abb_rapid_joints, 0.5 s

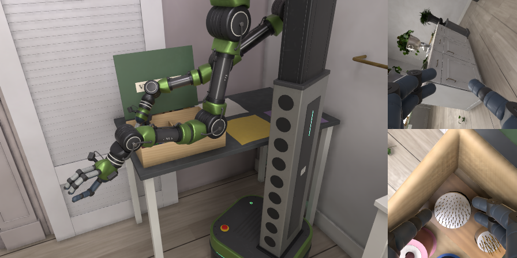R joints -51 49 30 39 -53 95, 504 370 37, 23 13 -97, 41 -91 -3, 56, tips 0 -37 145, 12 35 147, -12 37 146. L joints 79 7 98 6 -66 19, 192 843 145, 3 98 -21, 31 -21 -93, 44, tips 0 31 146, 12 -30 147, -12 -30 146. Torso joints 629. Base. Camera -565 1084 715, 62 -63 -46, -73 -68 -4
T_ROB_R: MoveAbsJ [-51.0,49.0,30.1,39.0,-52.6,94.6], vmax, fine, tool0;
T_ROB_R: g_MoveTo 55.9;
T_ROB_R: Set_thumb [0.0,-36.8,144.9];
T_ROB_R: Set_index [11.5,35.1,146.8];
T_ROB_R: Set_middle [-11.5,37.3,146.4];
T_ROB_L: MoveAbsJ [78.6,7.3,98.4,5.8,-65.6,19.4], vmax, fine, tool0;
T_ROB_L: g_MoveTo 43.7;
T_ROB_L: Set_thumb [0.0,31.0,145.5];
T_ROB_L: Set_index [11.5,-29.8,146.5];
T_ROB_L: Set_middle [-11.5,-29.8,146.5];
Set_torso [628.8];
Set_base [0.0,0.0,0.0];

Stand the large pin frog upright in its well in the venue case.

T_ROB_R: MoveAbsJ [-51.9,39.9,56.8,32.3,-66.1,107.1], vmax, fine, tool0;
T_ROB_R: Set_thumb [0.0,-37.6,145.1];
T_ROB_R: Set_index [11.5,35.5,146.9];
T_ROB_R: Set_middle [-11.5,35.5,146.9];
T_ROB_L: MoveAbsJ [78.7,7.3,98.5,5.8,-65.6,19.4], vmax, fine, tool0;
T_ROB_L: g_MoveTo 44.3;
T_ROB_L: Set_thumb [0.0,30.9,145.5];
T_ROB_L: Set_index [11.5,-30.7,146.9];
T_ROB_L: Set_middle [-11.5,-30.7,146.9];
